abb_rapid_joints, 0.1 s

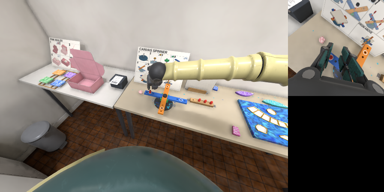R joints 109 8 80 116 69 65 79, 584 283 137, 45 34 -83, 61 -79 0, 29. Torso joints 546. Base. Camera 117 44 575, 58 38 -72, 55 -84 0
MoveAbsJ [108.9,8.0,80.3,115.9,69.5,65.4,79.1], vmax, fine, tool0;
g_MoveTo 28.9;
Set_torso [545.9];
Set_base [0.0,0.0,0.0];

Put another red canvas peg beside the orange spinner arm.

MoveAbsJ [109.4,12.2,79.5,117.2,69.9,65.1,78.0], vmax, fine, tool0;
Set_base [-0.1,0.0,0.0];
